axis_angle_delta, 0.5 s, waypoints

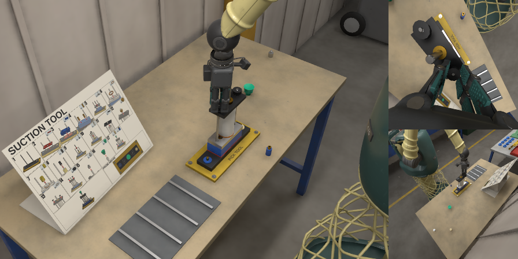R 602 -113 242, 0 0 -100, -20 98 0, 25. Base. Camera 521 848 1058, 11 -71 -69, -99 -16 1

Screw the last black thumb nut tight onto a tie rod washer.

position: 0.0 0.0 -0.1; rotation: -0.03 -0.22 0.97 0.4; gripper: 4.0
base: 0.0 0.0 0.0
